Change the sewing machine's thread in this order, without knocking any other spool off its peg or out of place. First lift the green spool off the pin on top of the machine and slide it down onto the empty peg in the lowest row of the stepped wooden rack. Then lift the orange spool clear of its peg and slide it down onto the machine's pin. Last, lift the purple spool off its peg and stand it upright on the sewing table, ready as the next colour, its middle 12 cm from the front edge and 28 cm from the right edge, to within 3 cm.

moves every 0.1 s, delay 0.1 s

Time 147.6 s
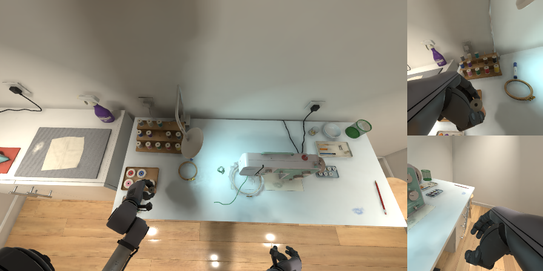C562 R578712226506591541599501483033t515522624i523571626m505570625r489540566l473538559e540637134 L437707286529595510533500405021t515472624i522436625m505436625r488457556l472460551e413637182 E522563

B517453501
B519448500
B519446500
B521441500
B522439501
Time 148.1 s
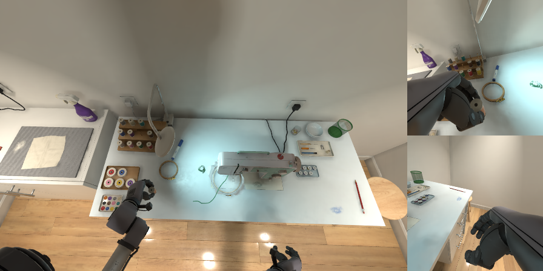C562 R578712225506591541599501483033t515522624i523571626m505570625r489540566l473538559e540637134 L437707286529595510533500405021t515472624i522436625m505436625r488457556l472460551e413637182 E522563

B522436501
B523433500
B524432500
B525432500
B525431501
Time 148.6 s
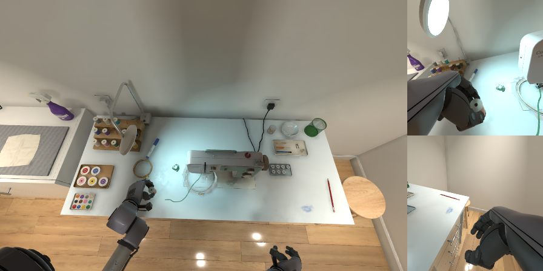C562 R578712226506591541599501483033t515522624i523571626m505570625r489540566l473538559e536637134 L438707286530595510533500405021t515472624i522436625m505436625r488457556l472460551e409637182 E522563

B524432501
B524431501
B523434500
B523434500
B522437500
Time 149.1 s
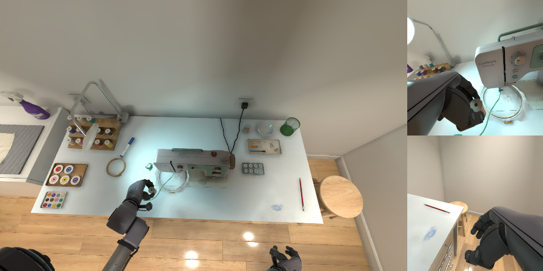C562 R578712226506591541599501483033t515522624i523571626m505570625r489540566l473538559e536637134 L437707286529595510533500406021t515472624i522436625m505436625r488457556l472460551e409637182 E522563

B521441500
B520444500
B519448501
B517451501
B516455500
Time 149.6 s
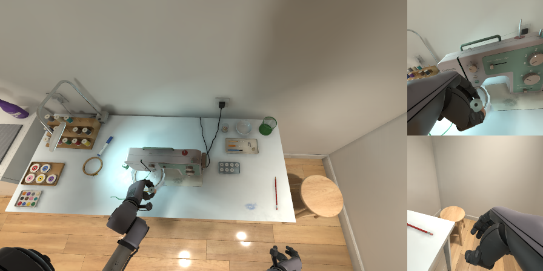C562 R578712226506591541599501483033t515522624i523571626m505570625r489540566l473538559e537637134 L438707286530595510533500406021t515472624i522436625m505436625r488457556l472460551e410637182 E522563

B514461500
B512467500
B510472500
B508477500
B506483500
